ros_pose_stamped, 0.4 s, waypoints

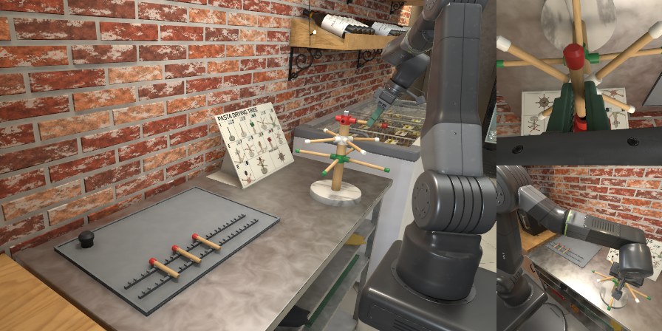R 381 -472 303, 42 4 -90, -9 100 0, 11. Base. Camera 18 759 577, 54 -76 -35, -81 -59 5
pose: {position: {x: 0.3813, y: -0.4719, z: 0.3026}, orientation: {x: -0.045, y: 0.975, z: 0.010, w: 0.218}}
gripper: {position: 0.0106}
base: {forward: 0.0000, left: 0.0000, turn_left: 0.000}

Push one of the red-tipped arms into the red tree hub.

pose: {position: {x: 0.3816, y: -0.4696, z: 0.3020}, orientation: {x: -0.047, y: 0.975, z: 0.009, w: 0.218}}
gripper: {position: 0.0001}
base: {forward: -0.0002, left: -0.0002, turn_left: 0.000}
